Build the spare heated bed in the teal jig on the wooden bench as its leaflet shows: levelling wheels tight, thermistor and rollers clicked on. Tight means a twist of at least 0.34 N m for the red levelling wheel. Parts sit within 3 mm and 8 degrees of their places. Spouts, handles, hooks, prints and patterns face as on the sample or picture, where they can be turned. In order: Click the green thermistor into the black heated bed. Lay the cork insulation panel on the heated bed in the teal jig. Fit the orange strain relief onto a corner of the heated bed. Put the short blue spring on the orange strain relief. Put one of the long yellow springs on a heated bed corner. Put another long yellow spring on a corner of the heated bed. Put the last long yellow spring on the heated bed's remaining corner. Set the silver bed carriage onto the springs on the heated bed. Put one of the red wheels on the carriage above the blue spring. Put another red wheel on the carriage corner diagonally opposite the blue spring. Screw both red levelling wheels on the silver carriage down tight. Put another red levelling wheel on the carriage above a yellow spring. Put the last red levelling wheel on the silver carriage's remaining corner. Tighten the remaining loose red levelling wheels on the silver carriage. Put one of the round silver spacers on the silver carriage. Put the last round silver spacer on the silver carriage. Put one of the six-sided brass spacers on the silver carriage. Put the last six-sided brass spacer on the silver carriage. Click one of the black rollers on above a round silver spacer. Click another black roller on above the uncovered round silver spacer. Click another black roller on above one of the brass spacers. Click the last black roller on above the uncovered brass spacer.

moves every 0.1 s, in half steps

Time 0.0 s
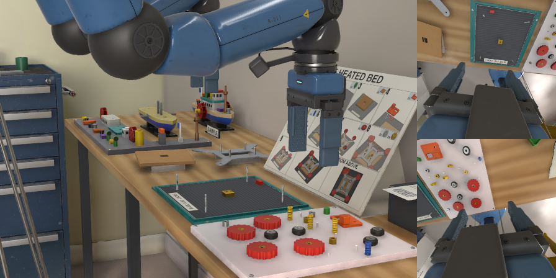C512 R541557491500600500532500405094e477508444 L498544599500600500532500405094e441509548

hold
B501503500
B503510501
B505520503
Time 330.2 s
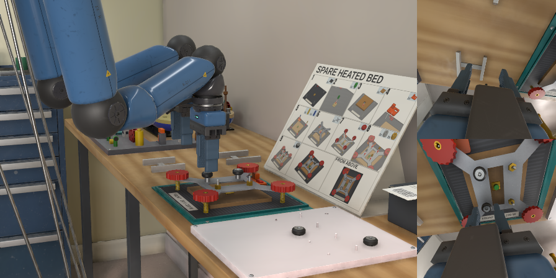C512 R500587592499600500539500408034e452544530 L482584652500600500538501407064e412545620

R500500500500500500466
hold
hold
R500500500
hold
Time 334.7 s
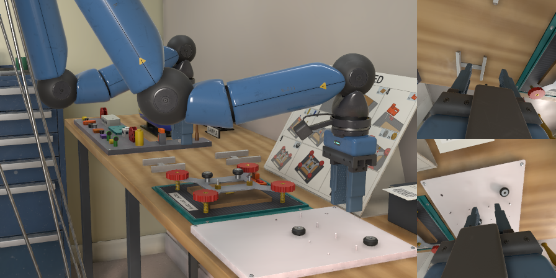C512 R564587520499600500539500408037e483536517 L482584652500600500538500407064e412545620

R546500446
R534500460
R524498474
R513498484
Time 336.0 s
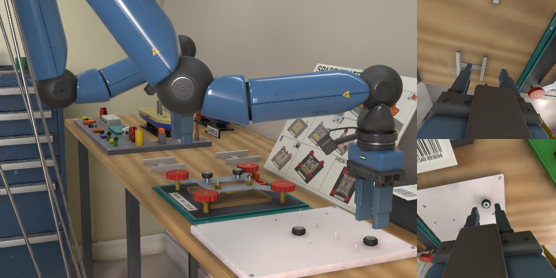C512 R571592511500600500539500408037e491531514 L482584652500600500538501407064e412545620

R498542501
R500534500
R500524500
R500514500
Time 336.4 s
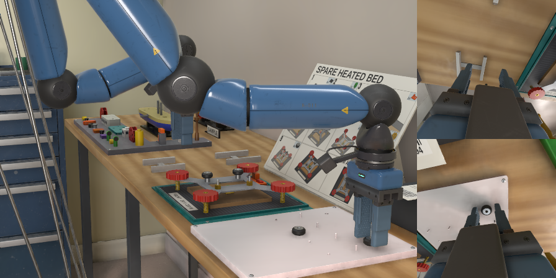C512 R571599511500600500539500408037e491531514 L482584652500600500538501407064e412545620

R498506501
hold
hold
R500498500500500500463
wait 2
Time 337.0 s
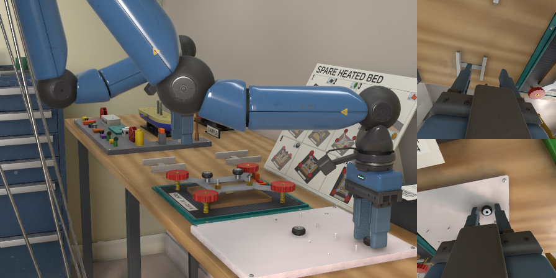C512 R571599512500600500539500408037e491531514 L482584652500600500538501407064e412545620

R500500500
hold
hold
hold
hold
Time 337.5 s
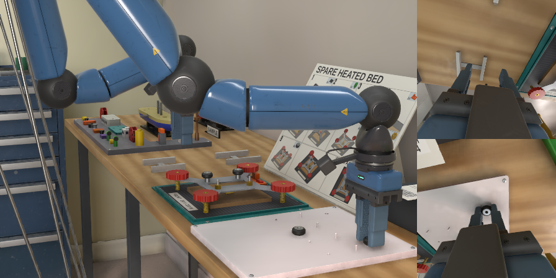C512 R571599512500600500539500408023e491531514 L482584652500600500538501407064e412545620

R500488500
R500472500
R499452503
R495438508
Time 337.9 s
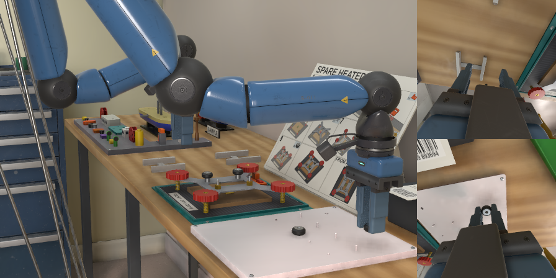C512 R571591512500600500538500408023e491531514 L482584652500600500538501407064e412545620

R482446526
R468464546
R457482567
R449494585
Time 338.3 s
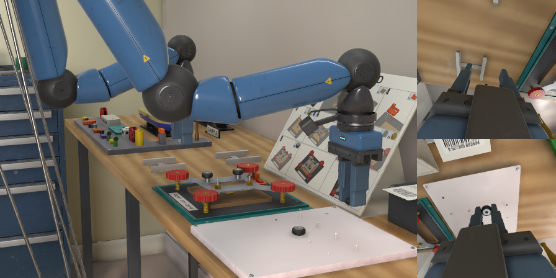C512 R563584524500600500538499408023e485535517 L482584652500600500538501407064e412545620

R444500591
R442500590
R442500590
R442502590503500501500
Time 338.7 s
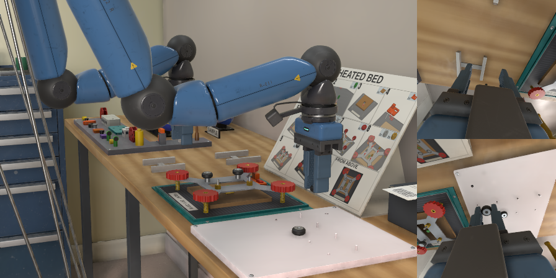C512 R550584544500600499538499408023e475539523 L482584652500600500538501407064e412545620

R442502590
R444500591
R444498591
R444500589
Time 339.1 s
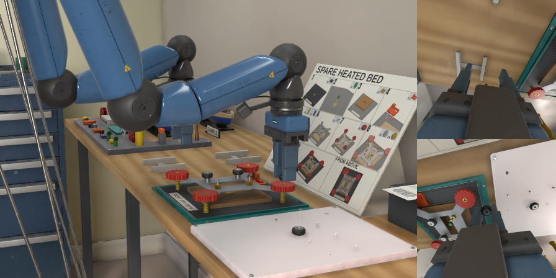C512 R537585565500600500538500408023e468541528 L482584652500600500538501407064e412545620

R445500587
R449498581
R459500567
R468500552
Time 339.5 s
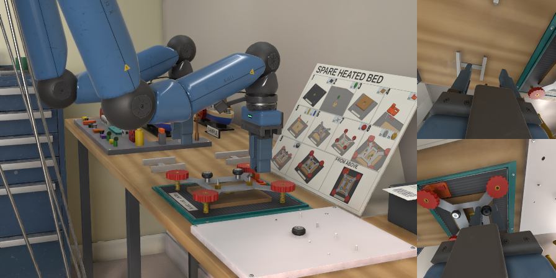C512 R527585581500600500538500408023e465541533 L482584652500600500538501407064e412545620

R478498534
R486500520
R493500509
hold
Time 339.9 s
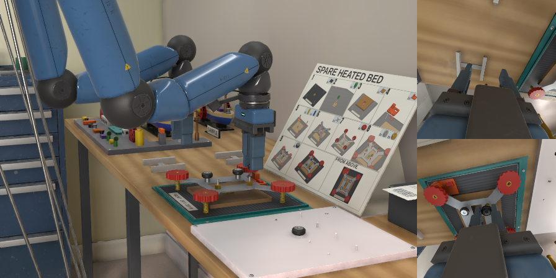C512 R524585585500600500538500408023e464541535 L482584652500600500538501407064e412545620

hold
hold
R495506498
R492512495
R492514495
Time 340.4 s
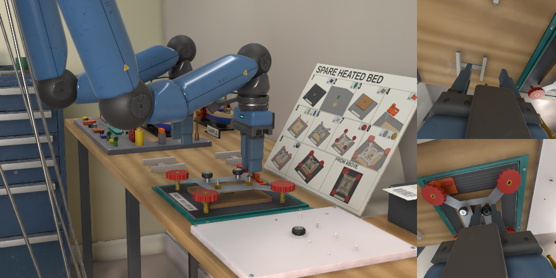C512 R523586585500600500538500408023e463541534 L482584652500600500538500407064e412545620

R494512496
R496514500
R498514501
R500514500
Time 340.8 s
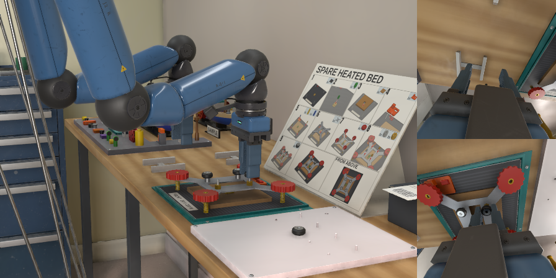C512 R523589584500600500538501408023e462542533 L482584652500600500538501407064e412545620

R499514498
hold
hold
R500500500
hold
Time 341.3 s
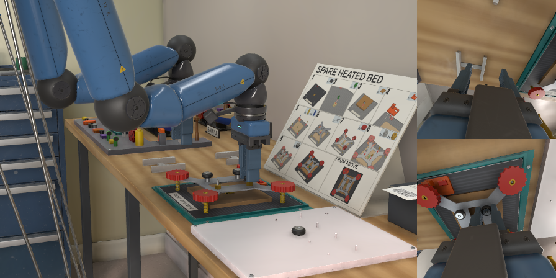C512 R522591584500600500538500408023e462542533 L482584652500600500538501407064e412545620

R500500500500500500511
hold
hold
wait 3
R500498500
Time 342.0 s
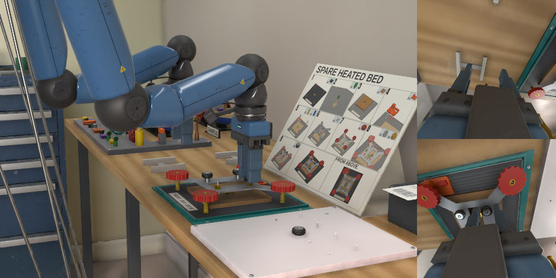C512 R523591584500600500538500408034e462542533 L482584652500600500538501407064e412545620

R500492500
R500484500
R500482500
R502486499
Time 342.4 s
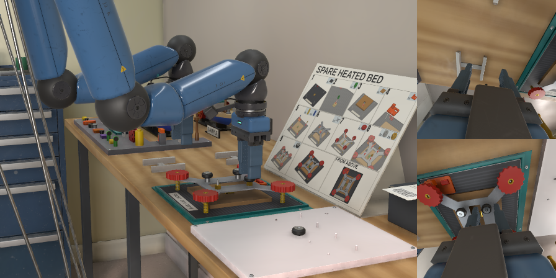C512 R523588584500600500538500408034e462542533 L482584652500600500538501407064e412545620

hold
R500498500
R500498500500500500466
hold
hold
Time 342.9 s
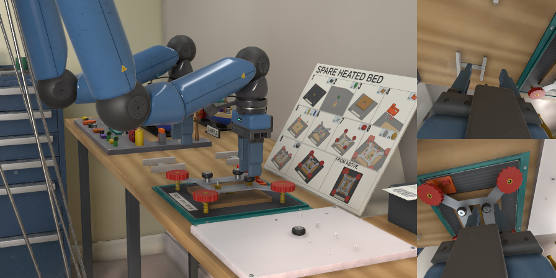C512 R523587584500600500538500408029e462542533 L482584652500600500538501407064e412545620

hold
hold
hold
R498502501
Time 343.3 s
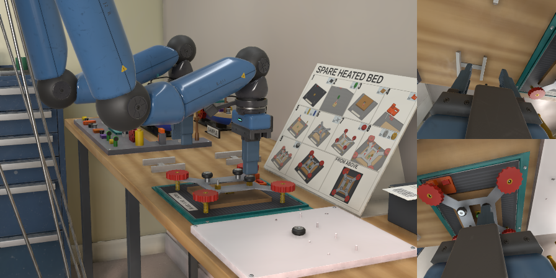C512 R523587584500600500538500408000e462542533 L482584652500600500538501407064e412545620

R498508501
R500514500
R499520498
R499526498
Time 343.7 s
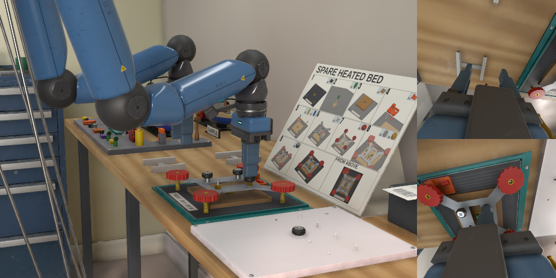C512 R523589584500600501538500408000e462542533 L482584652500600500538500407064e412545620

R499532498
R499538498
hold
R499536498
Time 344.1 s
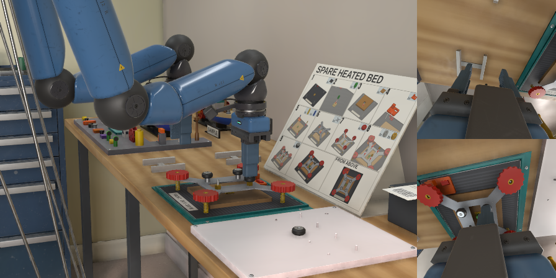C512 R523589584501600501538500408000e463542533 L482584651500600501538500407064e412545620

R499530498
R499520498498500501534
R502504499
R504488500
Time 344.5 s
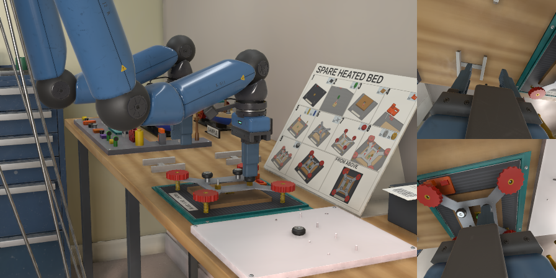C512 R523589584500600499538499408000e463542534 L482585652500600500538500407064e412545620

R507480502502500499500
R503482503
R501490502
hold
